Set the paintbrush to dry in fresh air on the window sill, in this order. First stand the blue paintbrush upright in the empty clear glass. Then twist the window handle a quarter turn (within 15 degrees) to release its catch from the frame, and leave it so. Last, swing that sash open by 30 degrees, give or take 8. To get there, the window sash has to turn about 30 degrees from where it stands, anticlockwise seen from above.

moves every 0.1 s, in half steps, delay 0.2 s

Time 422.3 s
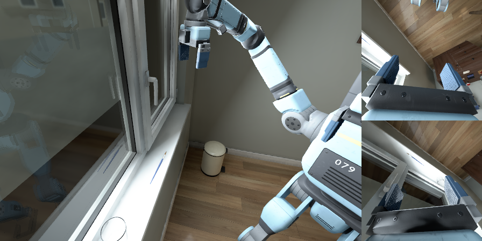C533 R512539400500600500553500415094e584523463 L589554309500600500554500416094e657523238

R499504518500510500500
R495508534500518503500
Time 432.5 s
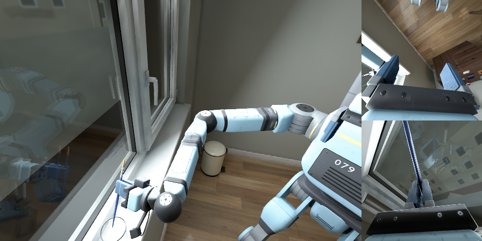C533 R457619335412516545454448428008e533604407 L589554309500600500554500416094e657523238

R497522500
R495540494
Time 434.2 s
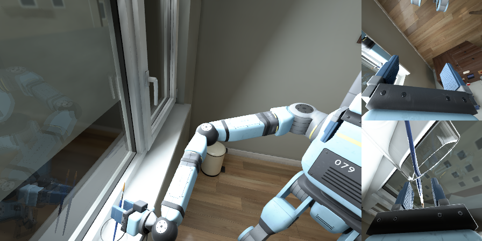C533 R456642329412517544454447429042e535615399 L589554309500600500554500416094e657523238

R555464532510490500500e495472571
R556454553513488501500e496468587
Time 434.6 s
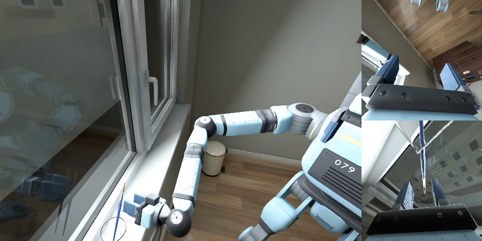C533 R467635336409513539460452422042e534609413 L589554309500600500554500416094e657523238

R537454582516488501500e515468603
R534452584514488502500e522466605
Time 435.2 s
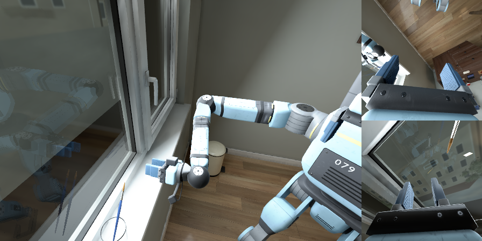C533 R479619363404507527473465410042e541599448 L589554310500600500554500416094e657523238

R525454588514490502500
R522454588514490502500
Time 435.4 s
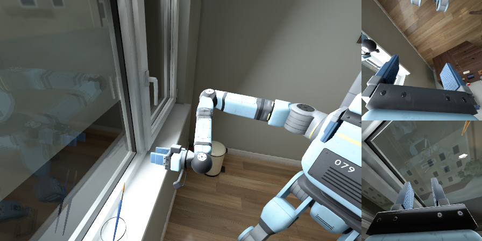C533 R483613375402505521478471407042e546596460 L589554309500600500554500416094e657523238

R521456586513488501508
R519454587513488501500
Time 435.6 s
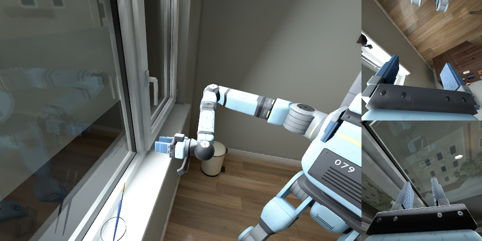C533 R484609383402503519481475405042e553595471 L589554309500600500554500416094e657523238

R515454588513488501500
R510454589514488502500
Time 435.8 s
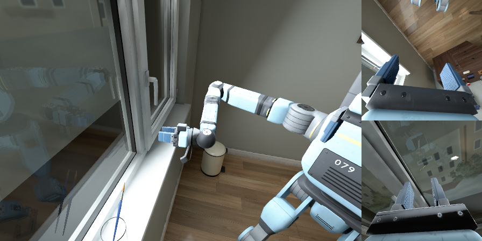C533 R486604393401503514486480403050e562594481 L589554309500600500554500416094e657523238

R505456588516488501500
R495456588516488501500
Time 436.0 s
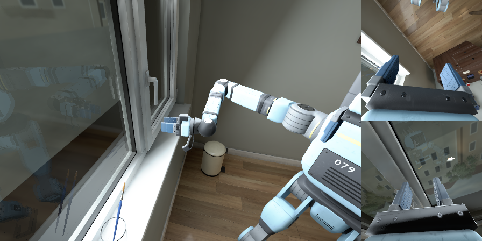C533 R487598405400501508492486401050e572595490 L589554310500600500554500416094e657523238

R482456585513488501500
R466462572513488501500
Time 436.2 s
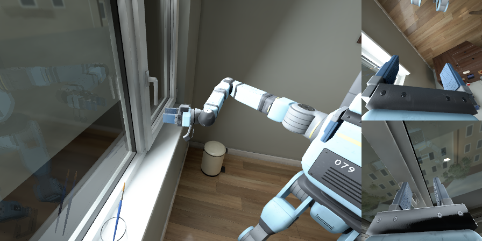C533 R487594412400501505495491401050e582595497 L589554310500600500554500416094e657523238

R452470557511490502500
R450482537507494500500
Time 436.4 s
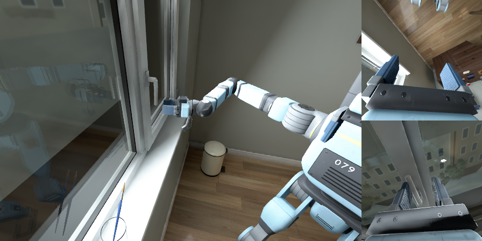C533 R482589422400500499501497400050e588596501 L589554310500600500554500416094e657523238

R456492517504496499500
R466498505
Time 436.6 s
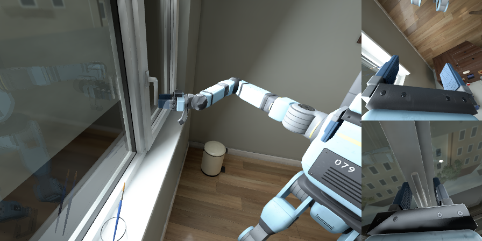C533 R477587425400500497503499400050e589596502 L589554310500600500554500416094e657523238

R477498499
R490498500
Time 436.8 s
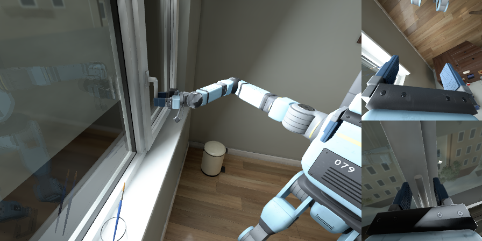C533 R473587426400500496504500400050e588596501 L589554310500600500554500416094e657523238

hold
R500500500501500502460
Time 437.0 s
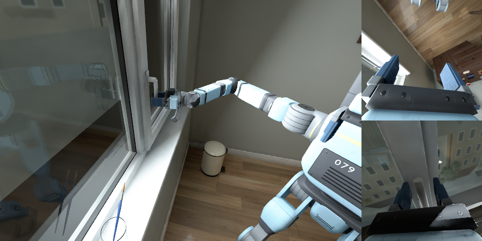C533 R472587426400500496504500400050e587595500 L589554309500600500554500416094e657523238

R500500500501500502460
R500500500500500500460
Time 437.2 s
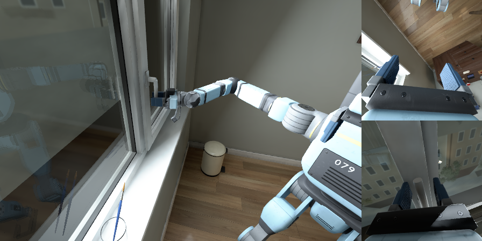C533 R472587426400500496504500400050e587595500 L589554309500600500554500416094e657523238

hold
R500500500500500500471
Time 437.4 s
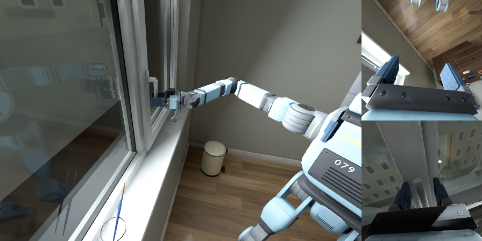C533 R472587426400500496504500400018e587595500 L589554309500600500554500416094e657523238

hold
R499500498
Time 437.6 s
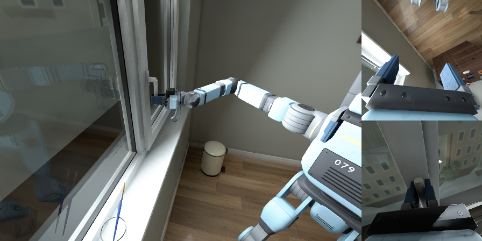C533 R472587426400500496504500400017e587595500 L589554310500600500554500416094e657523238

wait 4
R501500512506500498500
R506498525515500497500
R509496540529500492500e529508513
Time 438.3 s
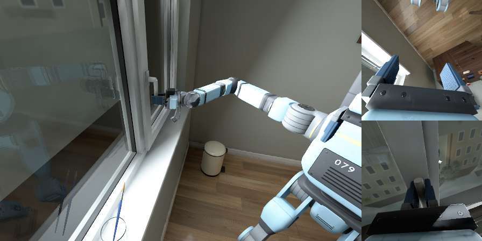C533 R472587426400500496504501400017e587595500 L589554309500600500554500416094e657523238

R512494553540502491500e533508515
R513488555543502491500e527504513
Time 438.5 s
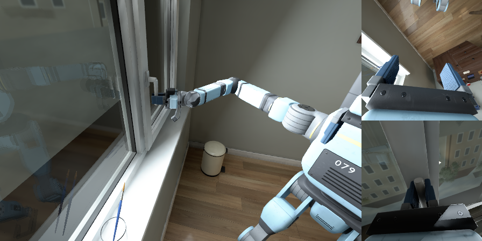C533 R473587428400504495506512401017e589596502 L588554308500600500554500416094e657523238

R512484553541504492500
R511482549537504493500
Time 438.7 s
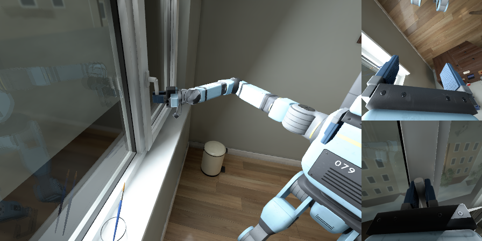C533 R473586432400508495507527404017e591596503 L588554309500600500554500416094e657523238

R513478548537504493500
R513474548538504495500
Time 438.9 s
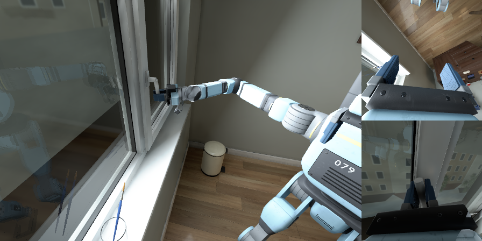C533 R474586434401511496507536407017e593596503 L588554309500600500554500416094e657523238

R511470546538502495500
R512468543538502495500
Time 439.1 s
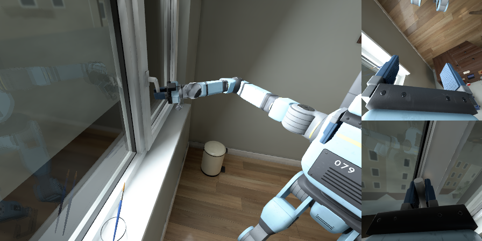C533 R474585437401515498509548413017e594596504 L588554309500600500554500416094e657523238

R511464539538504495500
R510462537538502497500
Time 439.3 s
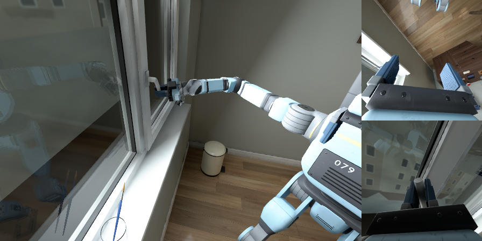C533 R475583440402519501511562423017e595595504 L588554309500600500554500416094e657523238

R510460535538502497500
R509456533539502496500
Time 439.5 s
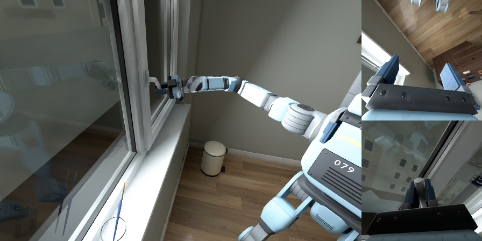C533 R476581442402522504513572432017e595595504 L588554309500600500554500416094e657523238

R508454529539502496500
R508454524536502496500
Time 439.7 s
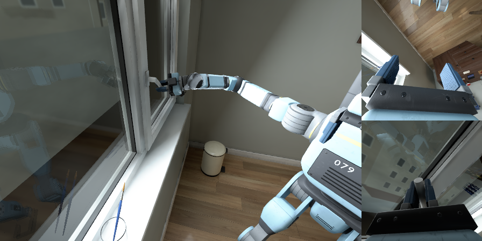C533 R476579444403523506515578440017e595594504 L588554309500600500554500416094e657523238

R506452522536500496500
R506450518538500497500
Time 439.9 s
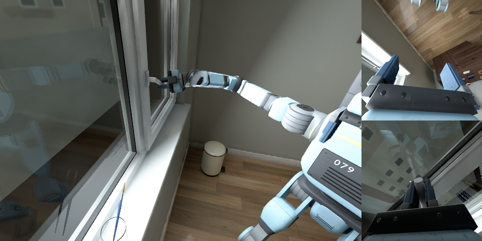C533 R476576446404526510519587454017e594594504 L588554310500600500554500416094e657523238

R505448514538500497500
R504448509538500497500
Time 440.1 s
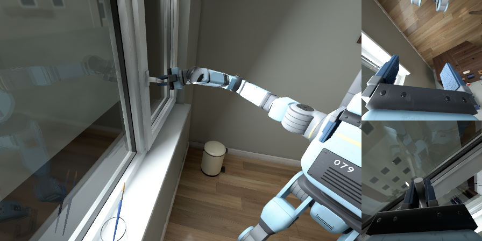C533 R477573447405527514521592467017e593594503 L588554310500600500554500416094e657523238

R503448508535500497500
R502454503529500499500
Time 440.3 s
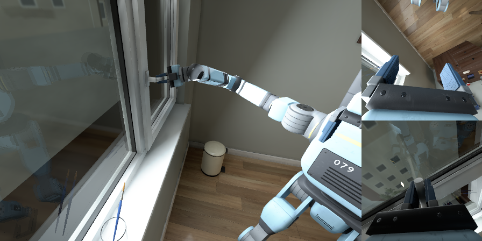C533 R477570448406528517524595479017e591593502 L588554310500600500554500416094e657523238

R503460500520500500500
R502468499511500502500
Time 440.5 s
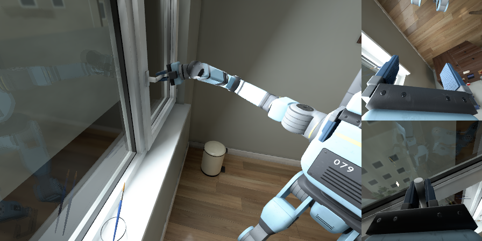C533 R477568449406528519526596487017e589593502 L588554310500600500554500416094e657523238

R502472499
hold
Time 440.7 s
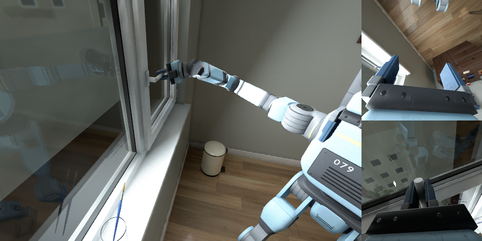C533 R477567449406528521527596490017e588593501 L588554310500600500554500416094e657523238

hold
R509486496504498505500
R518496494504496505500
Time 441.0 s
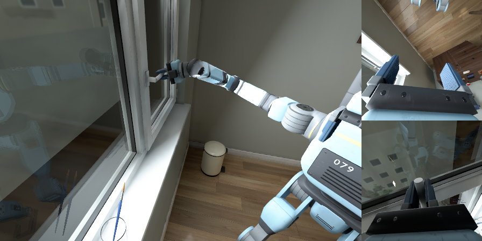C533 R477567449406528521527596491017e588593501 L588554310500600500554500416094e657523238

R540500491502490503500e531508519
R559500489503486500500
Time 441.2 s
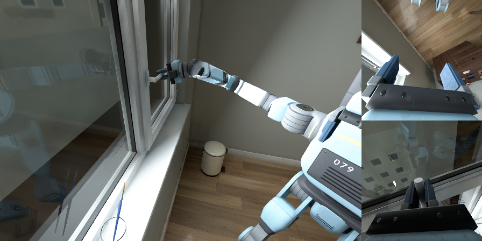C533 R478567448406527520525596491017e590593502 L588554310500600500554500416094e657523238

R572500490503484500500
R580500491503482500500
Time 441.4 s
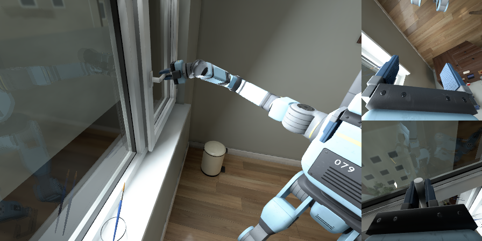C533 R487567447404526513526596493017e595594504 L589554310500600500554500416094e657523237

R587500494503480500500
R589500497503480500500e583518522
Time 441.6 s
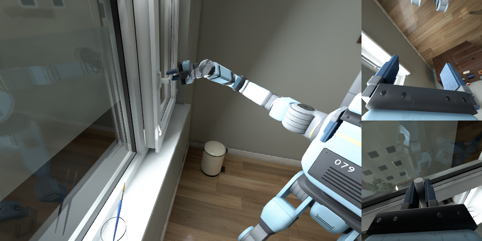C533 R496567447404526506526596495017e603595508 L589554310500600500554500416094e657523238

R590500501503480500500
R588500502503482500500
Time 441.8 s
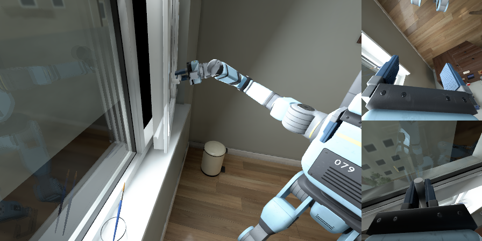C533 R503567447403526500526597497017e613597511 L589554310500600500554500416094e657523237

R589500507503482500500
R589500510503482500500e594526503
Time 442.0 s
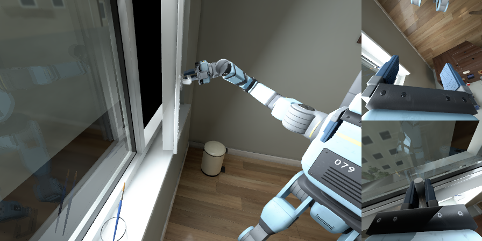C533 R513567448404525492526597499017e624599513 L589554310500600500554500416094e657523238

R587500514503482500500e592532497
R582502514503484500500e591530493
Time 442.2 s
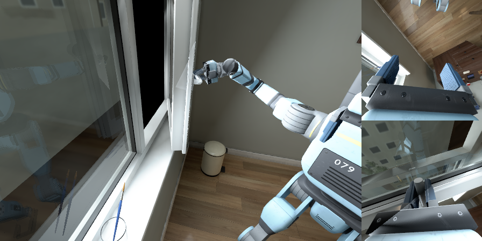C533 R526567450405525482525597501017e635602513 L589554310500600500554500416094e657523238

R569502514504486499500e577526491
R554502513503490498500e555524490
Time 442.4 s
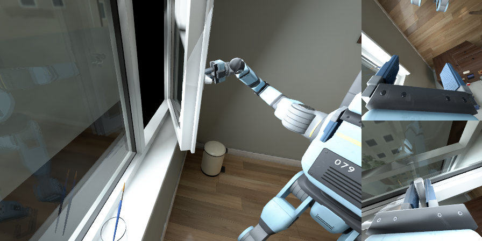C533 R533567451406525477525597503017e646606513 L589554310500600500554500416094e657523238

R535502507504494499500
R518502501503498500500
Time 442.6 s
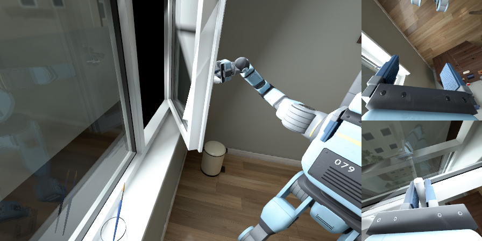C533 R540567454408525471525597504017e652609512 L589554310500600500554500416094e657523238

R506502498
R502502496
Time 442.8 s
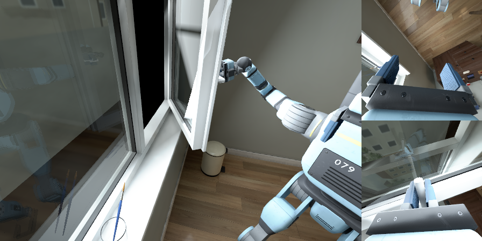C533 R542567454408525470525597504017e655611511 L589554310500600500554500416094e657523238

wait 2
R502502496503502500533
hold
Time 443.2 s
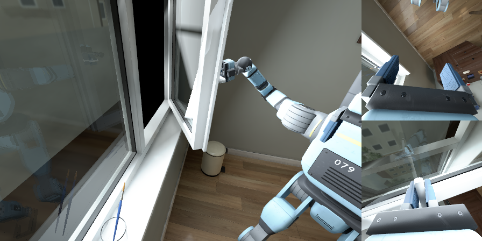C533 R542567454408525470525597504017e655611511 L589554310500600500554500416094e657523238

hold
R500500500502500499500
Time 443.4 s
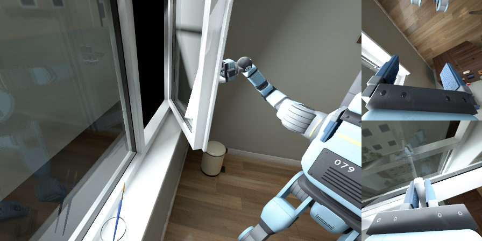C533 R542567454408525470525597505040e655611511 L589554310500600500554500416094e657523238

hold
hold
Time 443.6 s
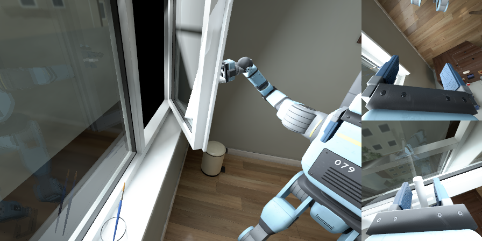C533 R542567453408525471525597505050e655611511 L589554309500600500554500416094e657523238

R504500502
R512496503
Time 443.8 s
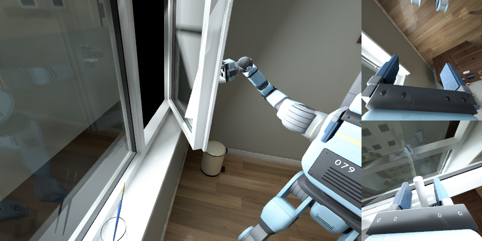C533 R542567454408526470525597505050e655611511 L589554310500600500554500416094e657523238

R528492507
R541488512
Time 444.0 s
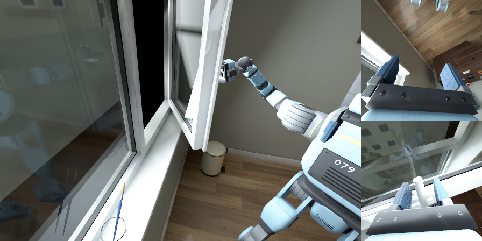C533 R542567454408526471525597505050e656611511 L589554310500600500554500416094e657523238

R552486517e523534488
R555486517e498560487
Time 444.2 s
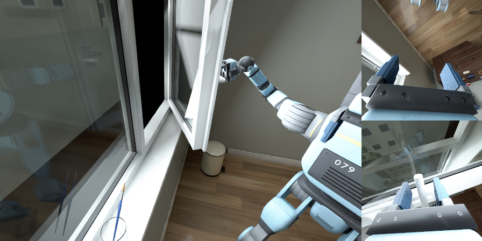C533 R547565456408526471525597505050e660612510 L589554309500600500554500416094e657523238

R544488513e483560490
R528492507e481540494
